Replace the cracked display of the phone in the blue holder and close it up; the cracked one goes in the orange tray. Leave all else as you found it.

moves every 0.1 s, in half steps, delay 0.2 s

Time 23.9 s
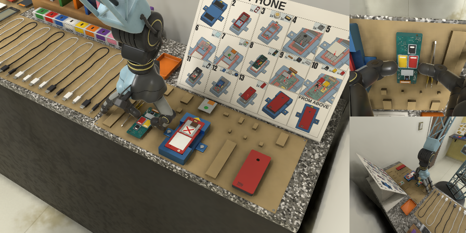C546 R482663407500600501414500552035t500470658i530617663m500529660r470617663e442505343

R531460490497500501500r500503497
R562470480
R589490469
R600502464r500501499
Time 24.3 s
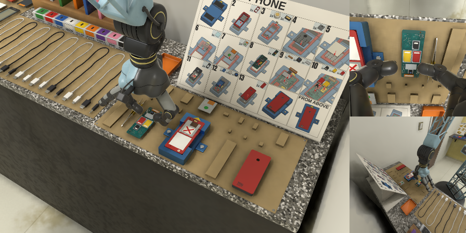C546 R487657406501600500414501552034t500470658i530624657m500528660r470623658e442504339

R596504466
R572506477501500498500
R545510485
R520508492
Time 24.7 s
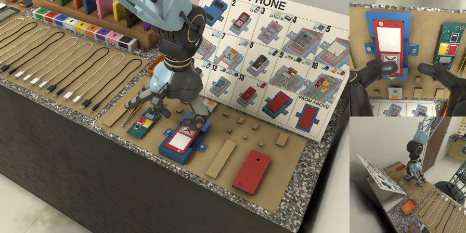C546 R507657399500600500414500552034t500470658i530624657m500528660r470624657e450512334

hold
R500500500
hold
R500500500
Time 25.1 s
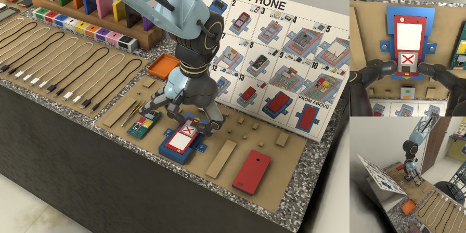C546 R511658397500600500414500552034t500470658i530624657m500528660r470624657e451513333

R500506500
R499512502
R499514502
R500510500
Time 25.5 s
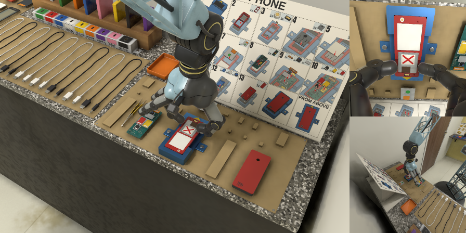C546 R511659397501600500414500552034t500470658i530624657m500528660r470624657e452514333

hold
hold
hold
Rt500502500m500498500
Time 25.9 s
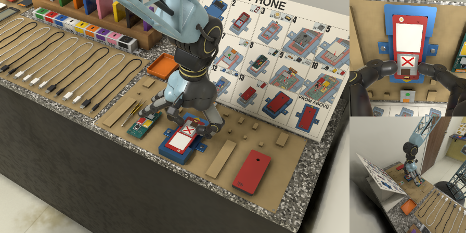C546 R511661398501600500414500552034t500470658i530624657m500528660r470624657e452515334

Rt500505500m500495500
hold
Rt500504500m500495500
Rt500500499i500499501m500498499r500499501
Ri500496503r500495504
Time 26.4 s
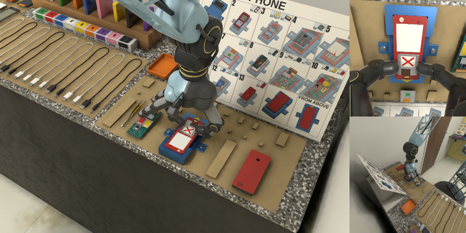C546 R511660398501600500414500552029t500472659i530624657m500525661r470624657e452514334

Ri500495504r500494505
Ri500494505m500498499r500494505
Ri500494505r500495504
Ri500494504r500495504
hold
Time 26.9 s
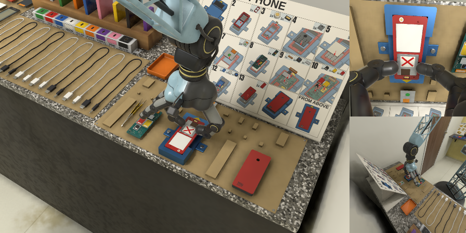C546 R511661398501600500414500552030t500471658i530619662m500525660r470618662e452515334

hold
R500498500
R500496500
R500490500i500499501r500499501
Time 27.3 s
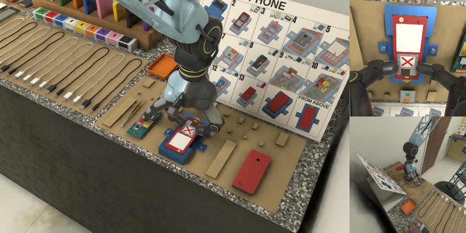C546 R511661398501600500414500552030t500471658i530613665m500525660r470614665e452514334

R500486500
R500480500
R500478500
R500486500
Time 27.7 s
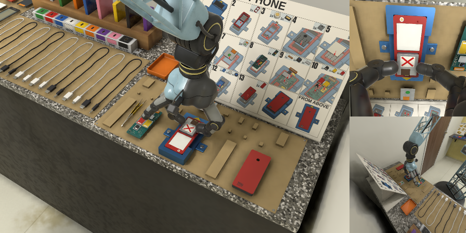C546 R511658398501600500414501552030t500471658i530613666m500525660r470614666e451513333

R498496499
hold
hold
R486498517499490502500
R472496537495480504500i500501500
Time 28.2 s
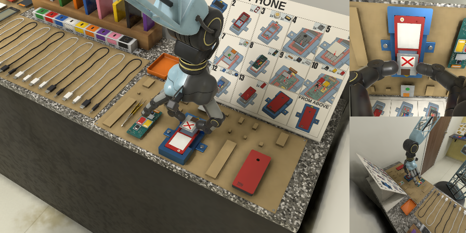C546 R511656397501600500414500552030t500471658i530613666m500525660r470613666e450512333

R461494553492470504500i500502499r500501499
R455494559492466504500m500499500r500502499
R452496559493464503500i500502499r500502498
R451494561492462502500i500502498
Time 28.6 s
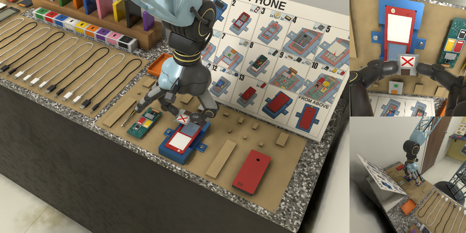C546 R506655404499600497408500540030t500471658i530614666m500525660r470613666e450513337

R451494564491462503500t500501500r500504497
R455494561491464503500i500503497m500498499
R460498558490464500500
R465498558491462499500
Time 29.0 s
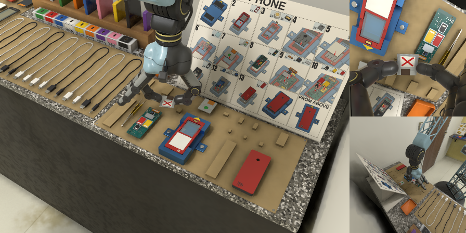C546 R494654419498599490401499510030t500472658i530613667m500525660r470614666e447515348

R473498557491462499500i500507494
R480500554491464499500r500502498
R484502562491464499500
R487504571491464499500
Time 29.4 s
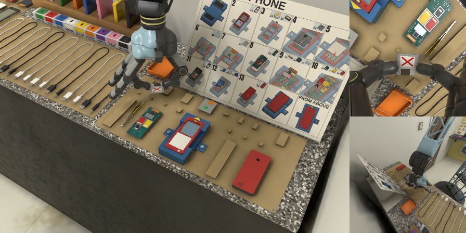C546 R487654430503598483402500482030t500471658i530614666m500525660r470619662e445519359

R499506589492464497500
R512510598492462497500
R526514600492464494500
R534518591492466494500
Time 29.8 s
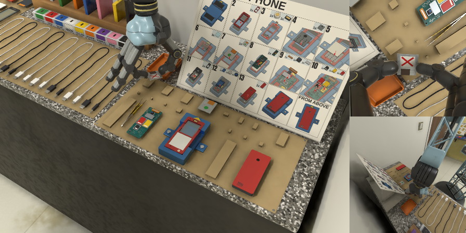C546 R486654447509597478410498456030t500471658i530615665m500525660r470616664e443530372

R534514570496474495500
R529510546498482496500
R516504523501490496500
hold
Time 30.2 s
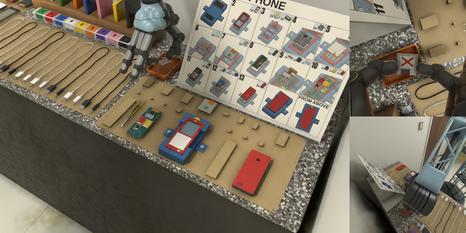C546 R493657464516596476422497438030t500471658i530615665m500525660r470616664e440544385

R503498499
hold
hold
hold
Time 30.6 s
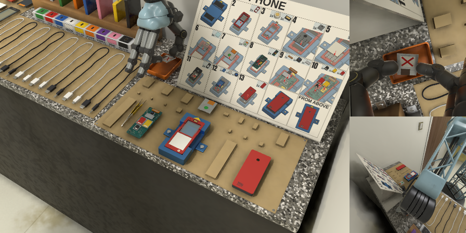C546 R494658466518595476424499435030t500471658i530615665m500525660r470616664e440545386

R493510500
R490522500
R490526500
R496520499
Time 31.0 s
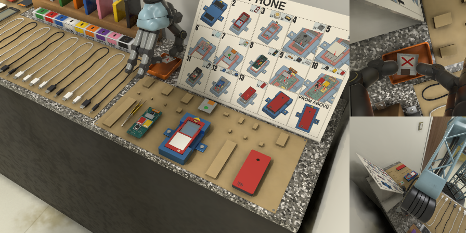C546 R493660466518595477424499436030t500471658i530615665m500525660r470616664e439545386

R498510499
R500504500
hold
hold
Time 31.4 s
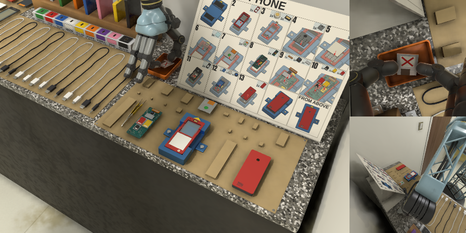C546 R493663467518596477424499436030t500471658i530615665m500525660r470617664e440547386

Ri500505496r500505496
Rm500499500
Rt500499500i500505496m500502500r500505496
Ri500505496m500503500r500505495
Rt500498500i500505496r500504496
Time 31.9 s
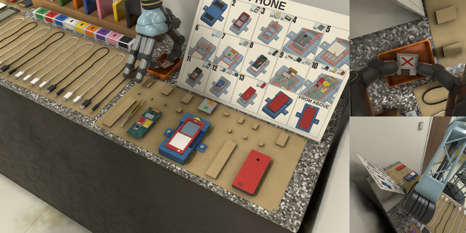C546 R493663467518596477424499436030t500471658i530617664m500525660r470621661e440547386

Ri500505496m500502500
R500496500i500505496r500505496
R499480497
R494462491
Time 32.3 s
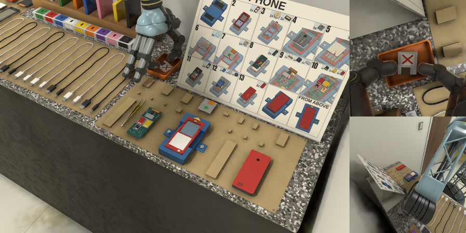C546 R493663467518596477424499436034t500470658i530623659m500528660r470621660e440547386

R481454468502512501500i500502498r500501499
R466456443505526503500
R463458423508532506500
R463460416508534506500e512418423
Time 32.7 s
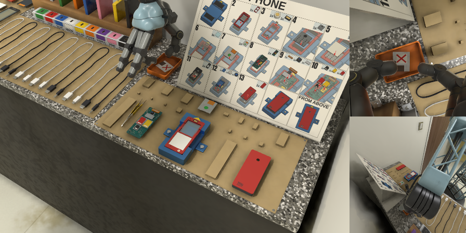C546 R489655460516596477418499442035t500470658i530623659m500528660r470625657e440536380

R481470419508536506500
R505484429508538506500
R528496442508538506500
R539504454508536506500
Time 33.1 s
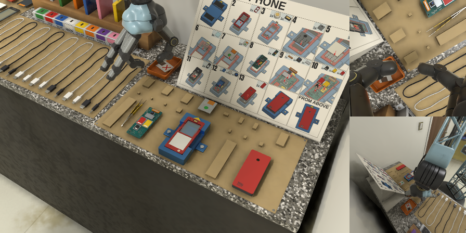C546 R485648444508598481406501465035t500470658i530623659m500528660r470625657e442521366

R553510461509534504500
R565514462509536501500
R570518461510536500500
R572518462510534500500
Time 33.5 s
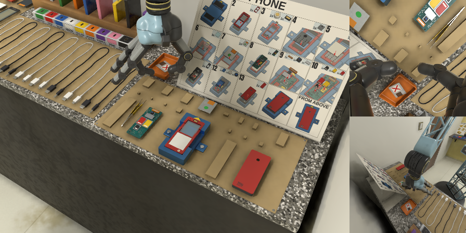C546 R495650435501599486400500491035t500470658i530623659m500528660r470625657e447522358

R572518462510534500500
R574518463511536498500
R572520462509536497500
R568518464509534497500
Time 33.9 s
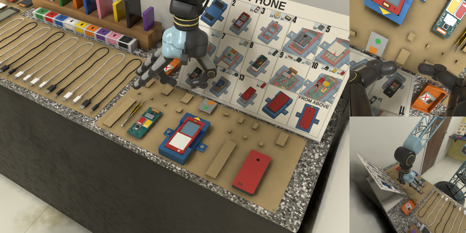C546 R511654427499600494402500518035t500470658i530623659m500528660r470625657e453526351

R558514469508528496500
R543510476505520496500
R523506487502510497500
R507502497501504498500
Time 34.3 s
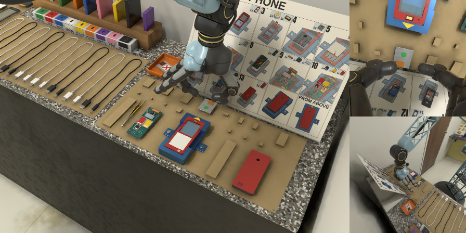C546 R522657422500600499407500537035t500470658i530623659m500528660r470625657e456530347

hold
hold
R497514501500504500500
R495528504500508500500
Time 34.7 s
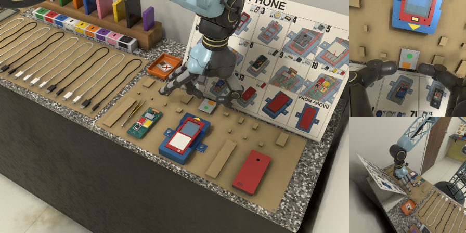C546 R524658421500600500408500540035t500470658i530623659m500528660r470625657e457530347

R497532505500508500500
R499524502
R499514497
hold
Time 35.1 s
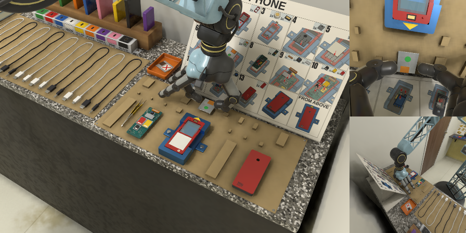C546 R523663422500600500410500544035t500470658i530623659m500528660r470625657e458533348

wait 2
Rt500504500i500502498m500497500
Rt500505500m500495500
Rt500505500
Rt500501500m500499500
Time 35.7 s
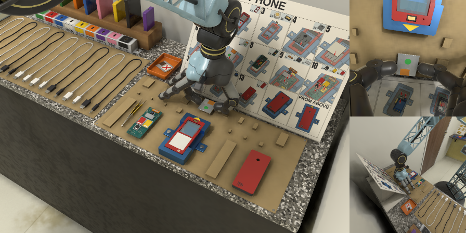C546 R523664421500600500410500544032t500471658i530622659m500527660r470625657e458534348

Rt500500499i500501499m500498499r500498502
Ri500499500r500496503
Ri500499501r500496504
Rr500497503
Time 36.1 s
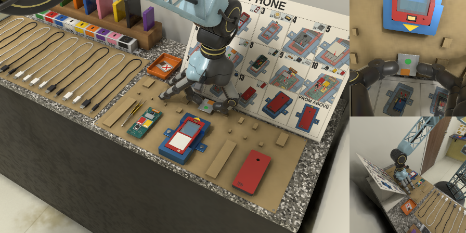C546 R523664421500600500410500544030t500472658i530620661m500525660r470623658e458534348

Ri500502499r500495504
Rr500498502
hold
R501500498500500500500i500498501r500501499
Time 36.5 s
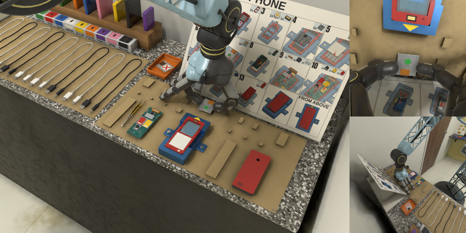C546 R523664421500600500410500544030t500472658i530619662m500525660r470618663e458533348

R500498500i500497502
R500494500i500496503
R500488500
R500478500
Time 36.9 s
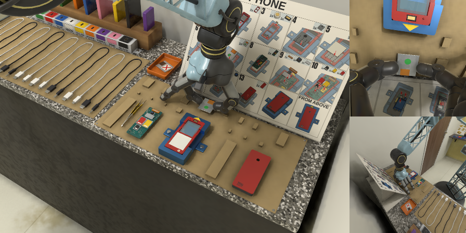C546 R523663421500600500410500544030t500472658i530617663m500525660r470617664e458533348

R500466500
R500468500
hold
hold
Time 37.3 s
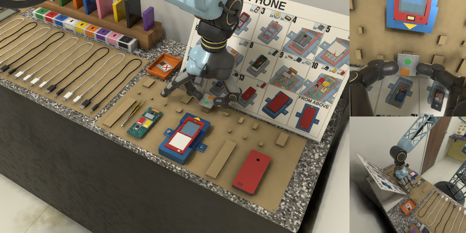C546 R523658421500600500410500544030t500472658i530615665m500525660r470616664e457530347

hold
hold
R491494482
R480490462
